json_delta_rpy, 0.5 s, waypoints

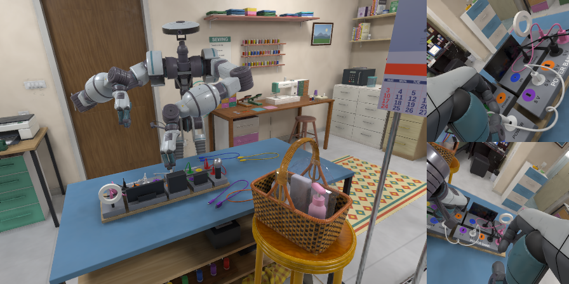R 635 -328 262, 0 0 -100, 100 0 0, 8, tips 24 38 134, 26 79 135, 9 54 93. L 782 -139 88, 3 10 -99, -98 18 -1, 0, tips 24 -49 133, 27 -69 136, 9 -54 85. Base. Camera 1792 -115 576, -92 16 -35, 19 98 -4

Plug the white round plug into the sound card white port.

{"right": {"position": {"x": -0.2, "y": 0.2, "z": 0.3}, "thumb": {"thumb_x": 0.1, "thumb_y": 0.0, "thumb_z": 0.0}, "index": {"index_x": 0.0, "index_y": 0.0, "index_z": -0.1}, "middle": {"middle_x": 0.0, "middle_y": -0.2, "middle_z": -0.4}}, "left": {"position": {"x": 0.3, "y": 0.1, "z": -4.7}, "rotation": {"roll": 0.0, "pitch": -0.1, "yaw": 0.0}, "thumb": {"thumb_x": 0.1, "thumb_y": -3.2, "thumb_z": -1.7}, "index": {"index_x": -0.1, "index_y": 3.2, "index_z": -1.8}, "middle": {"middle_x": 0.0, "middle_y": 0.0, "middle_z": 0.1}}}
